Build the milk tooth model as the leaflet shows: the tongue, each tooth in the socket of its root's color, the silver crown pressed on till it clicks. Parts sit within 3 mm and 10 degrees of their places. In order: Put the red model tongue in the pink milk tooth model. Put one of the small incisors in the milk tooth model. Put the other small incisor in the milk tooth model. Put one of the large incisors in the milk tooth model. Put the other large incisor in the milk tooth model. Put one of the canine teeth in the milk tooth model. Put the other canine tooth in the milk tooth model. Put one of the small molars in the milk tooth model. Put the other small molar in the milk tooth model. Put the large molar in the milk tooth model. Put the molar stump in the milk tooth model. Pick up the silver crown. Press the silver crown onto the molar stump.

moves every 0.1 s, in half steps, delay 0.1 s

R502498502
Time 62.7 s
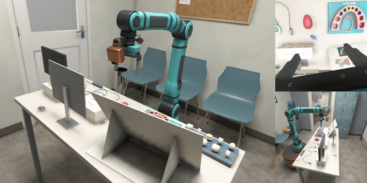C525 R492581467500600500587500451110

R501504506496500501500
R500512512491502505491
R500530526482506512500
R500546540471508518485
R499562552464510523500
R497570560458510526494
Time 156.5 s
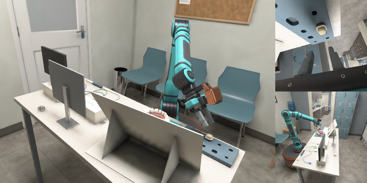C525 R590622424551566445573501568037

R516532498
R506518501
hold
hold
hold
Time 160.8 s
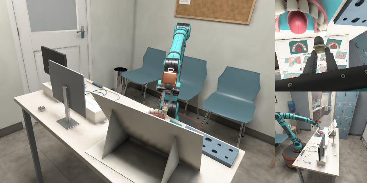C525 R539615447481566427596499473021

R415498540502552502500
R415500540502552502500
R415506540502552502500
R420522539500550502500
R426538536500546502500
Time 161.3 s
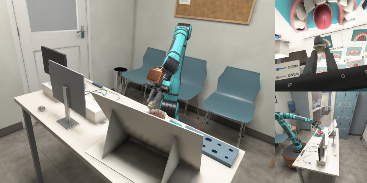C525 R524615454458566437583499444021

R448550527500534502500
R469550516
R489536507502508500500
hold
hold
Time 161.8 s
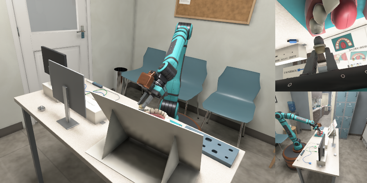C525 R512624460443565450566500425021

R502500502
hold
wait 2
R500510502
R500520502
R500532500
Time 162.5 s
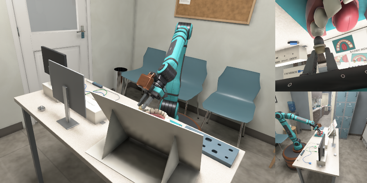C525 R512625460444566450566500425021

R502538500
R502538500
R502534502
R502522502
hold
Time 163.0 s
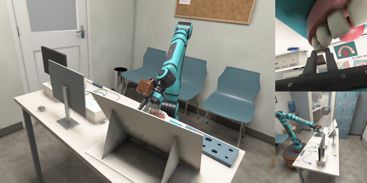C525 R512633460444566450566500425021

hold
hold
R502500502500500500510
hold
hold
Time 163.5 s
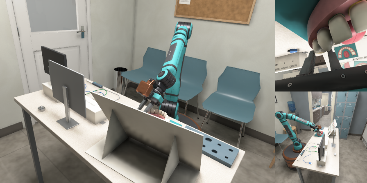C525 R512634460443566450566500425031

hold
R500494500
R500482500
R500464502
R499432508500502500500
R499404520502508498503
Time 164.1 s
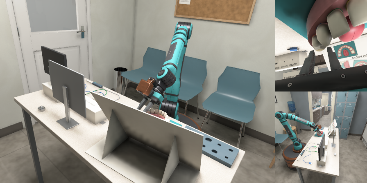C525 R512631460443566450566500425031

R496390542505516495500
R495390566508526489500
R491402590508536485500
R492416602510542483503
R490428610510544483500
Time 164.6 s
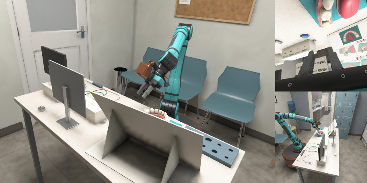C525 R511611471441571461554499416037

R490434612510544483500
R490438612509546481500
R490442614507546481504
R490442614507546481500
R490442614507546481500
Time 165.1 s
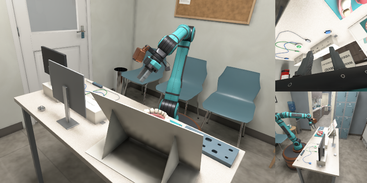C525 R509598493443580483526499404041

R490442614505546480500
R490442612503546480504
R490444614501546480500
R490442614501546480500
R490442614501546480500
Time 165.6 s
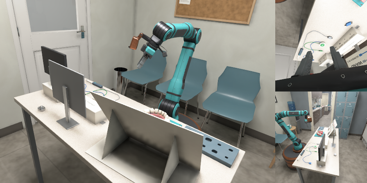C525 R507586515453588501495499400045

R490442614499546480505
R490442614497546479500
R490444614497546481500
R490444612497544481500
R491446606496542483500
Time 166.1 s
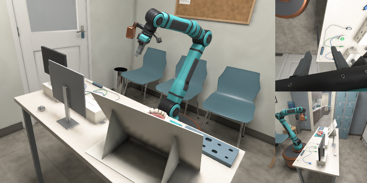C525 R505575538468594511465499406050

R494456586496534487500
R495468564497526492503
R497482538499516496500
hold
R497498508
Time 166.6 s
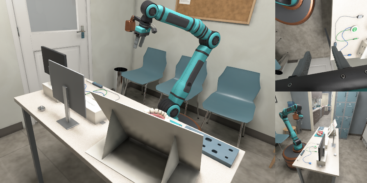C525 R504568552478597513447499415053

hold
hold
hold
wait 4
B499496500
B498489500
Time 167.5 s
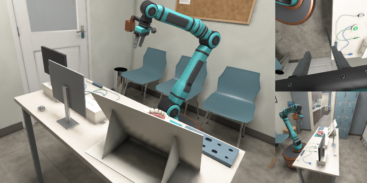C525 R504568553478597514446500416053

B497480500
B496471501
B494463501
B493456501
B491449500
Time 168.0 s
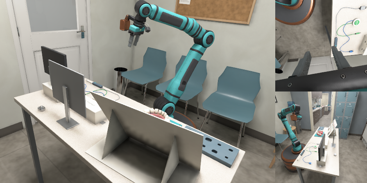C525 R494568560478597514446500416053

B491442500
B490437501
B489432501
B488428501
B488425501
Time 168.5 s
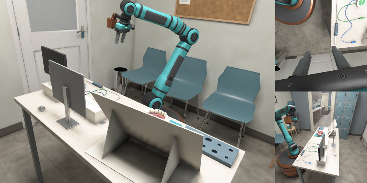C525 R470568579478597514447500416053

B488424501
B488423501
B487423501
B488425501
B488427501
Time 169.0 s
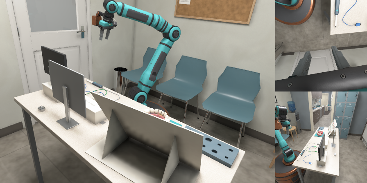C525 R440568603478597513447500415053

B489430501
B489434501
B490440501
B491445500
B492452500
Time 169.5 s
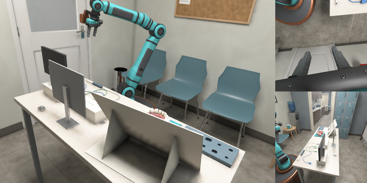C525 R414568624478597513447500415053

B493459500
B495467501
B496475501
B498484500
B499493500
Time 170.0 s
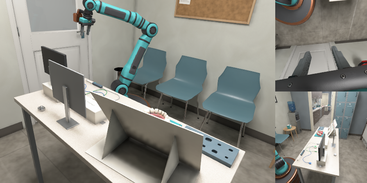C525 R400568635478597513447500415053

B500496503
B499494509
B498488516
B497482523
B496476530
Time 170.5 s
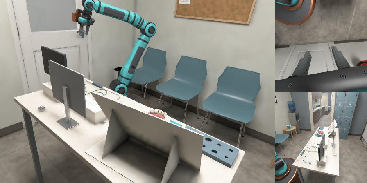C525 R398568635477597513450500414053

B496470537
B496465544
B496460550
B495456557
B495451562
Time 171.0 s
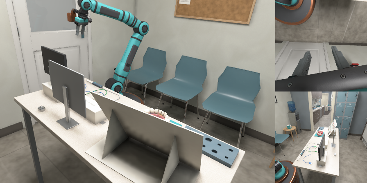C525 R390568633476597509463500407053

B494447568
B494443572
B494440577
B495436581
B495433584
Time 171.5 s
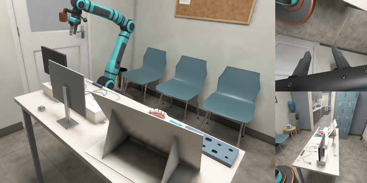C525 R377568628474597503486500401053

B494431587
B494430589
B494428591
B495427592
B494427593
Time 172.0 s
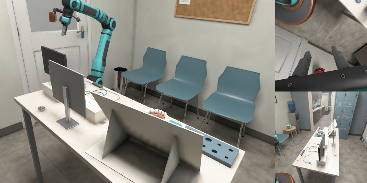C525 R364568617474597495517500401053

B494427593
B494427593
B495428592
B495429590
B494431587
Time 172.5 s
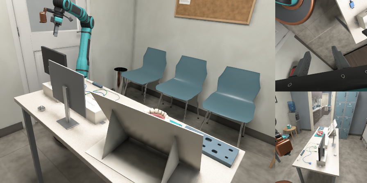C525 R354568601477597487547500412053

B494434584
B494437581
B495439577
B495442572
B495447567
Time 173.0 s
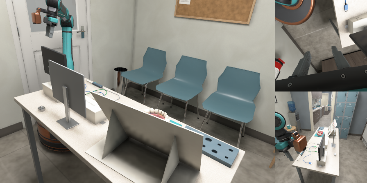C525 R350568586482597481570500428053

B495451563
B495456557
B495460551
B496465544
B496470538
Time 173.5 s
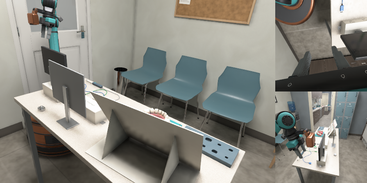C525 R350568574486597478583500444053

B497476531
B497482523
B498488516
B499493509
hold
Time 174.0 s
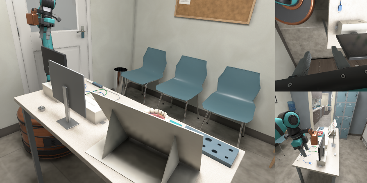C525 R351568569488597477587500452053

hold
hold
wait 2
R498498486498494502500
R497498467495488503500
R497496435491476505500
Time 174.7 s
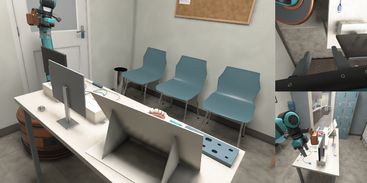C525 R351568569488597477588500452053

R497496409487466506500
R496494388483458506500
R495494380479454505500
R493494376477452505500
R493494376477452503500
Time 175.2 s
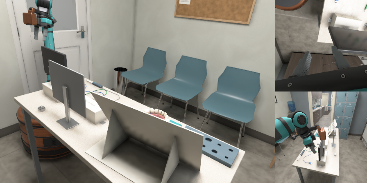C525 R351567552491594467596500473053

R493494376477452503500
R493494376478452501500
R495498378478452499500
R495502380478452497500
R499508381478452497500
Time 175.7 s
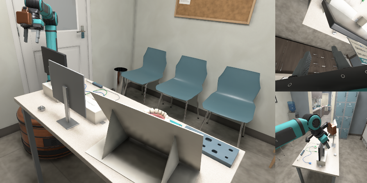C525 R350566529502589454600500504053

R502516383479452495500
R508528386479452493500
R514540391479452491500
R519558396479452491500
R526572403481452489500
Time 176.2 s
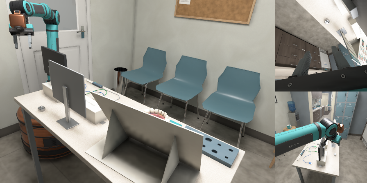C525 R351570503524580446592500540053

R535592412483454490500
R541604423485458490500
R545616438487462490500
R549622452491466491500
R551626465493470491500
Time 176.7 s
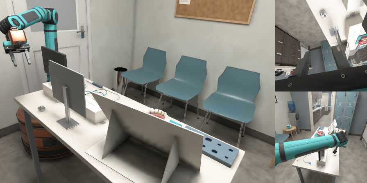C525 R358589485546572448575500567053

R554628473495474493500
R554630477495476493500
R553630479495476493500
R554628477495476493500
R551624479495478493500
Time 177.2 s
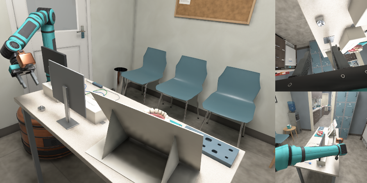C525 R369615478559567456560500580053

R543600484497482495500
R530572490497486495500
R517540496
hold
hold
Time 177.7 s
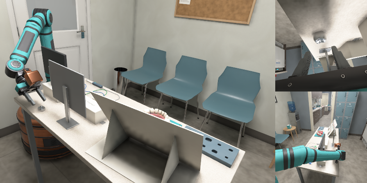C525 R377635475566564462550500587053

hold
hold
hold
R500496502
R501496504
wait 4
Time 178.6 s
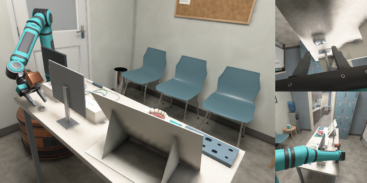C525 R378636475567564462550500587053

R502506500500498500500
R506514499500496500500
R508528499
R508534499500496500500
R506534501
R502530502
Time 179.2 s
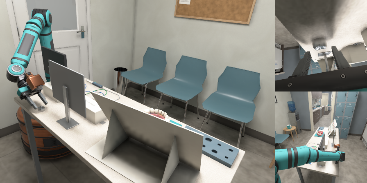C525 R379641474567564463548500588053

R500518502
hold
R500500502
R500498502500500500460
R500498502500500500460
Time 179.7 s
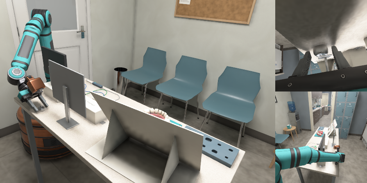C525 R379644474568564464547500588053

R500496502500500500460
R500496502500500500490
R500496502500500500490
R499496504500500500490
hold
hold
R498498502
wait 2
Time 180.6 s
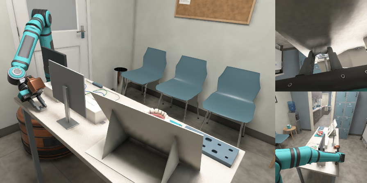C525 R380644474567564464547500588033

R500496502
R500494502
R500482502
R500464502
R500430502
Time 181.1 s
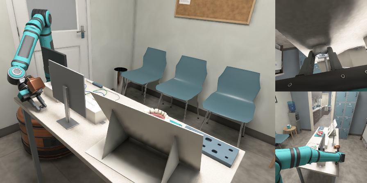C525 R380643474567564464547500588033

R500400502
R500376502
R500366502
R498362500498504500500
R500362500500508500500
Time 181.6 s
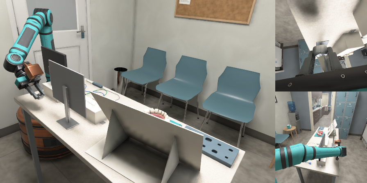C525 R380622474567565464547500588033

R501362496500514500500
R501360494500518500500
R502362488498526500500
R502362486498534500500
R505362482498542500500
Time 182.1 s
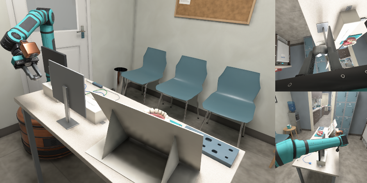C525 R380595472562565456557500582033

R505364480498546498500
R505366479498546500500
R505374480498544500500
R504396484498536500500
R501424490498528500500
